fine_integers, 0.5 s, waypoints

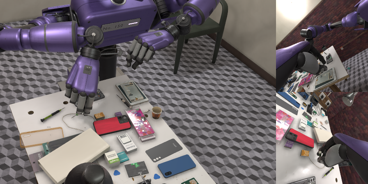R 732 -449 68, -10 -19 -98, 87 -49 1, 0, tips 27 72 217, 44 101 222, 10 90 215, -18 74 101, -38 72 92. L 583 -106 124, 4 -50 -87, -7 87 -50, 0, tips 29 -68 219, 37 -101 220, 11 -78 116, -17 -73 103, -38 -71 93. Camera 1810 -852 1126, -65 42 -64, 48 87 8
73214,-44942,6751,25991,15283,-2741,0,2706,7185,21722,4400,10098,22183,1035,9005,21488,-1786,7391,10065,-3847,7194,9150,58340,-10588,12411,-1135,30141,-8028,0,2882,-6814,21918,3662,-10145,21971,1143,-7758,11578,-1728,-7340,10269,-3780,-7118,9323

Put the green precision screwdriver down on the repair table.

73644,-43985,4866,25695,15234,-3580,0,2668,7496,21612,4316,9725,22094,1071,9344,21679,-1817,7420,10035,-3755,7156,9216,58358,-10594,12390,-1136,30144,-8029,0,2858,-6810,21949,3664,-10205,21971,1145,-7756,11588,-1661,-7380,10188,-3728,-7120,9321
